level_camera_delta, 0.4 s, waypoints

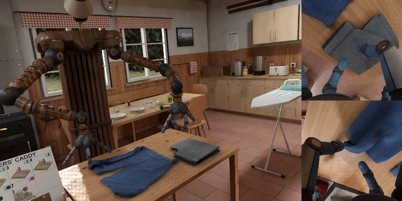R -466 613 1316, 0 100 0, 43 0 -90, 56, tips 0 -37 179, 146 0 158, 0 38 179, -146 0 158. L 146 482 1398, 0 100 0, -62 0 78, 36, tips 0 28 179, 146 0 157, 0 -28 179, -146 0 158. Base. Camera 1481, -2 20 98, 100 10 0

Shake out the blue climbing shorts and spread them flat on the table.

R504538503500506500501t500500500i500500500m500500500r501500500 L500500500500500500501t500500500i500500500m500499500r500500500 B500500500
